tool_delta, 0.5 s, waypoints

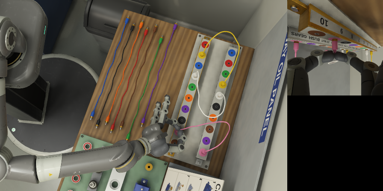R 137 1345 184, 73 56 39, -46 0 89, 0, tips 0 -14 159, 30 123 159, 0 8 161, -30 122 159. Base. Camera 1408, 0 97 23, 100 0 0

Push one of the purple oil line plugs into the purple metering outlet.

R501500501500501499501t500505496i500489508m500492495r500490507 B500500500
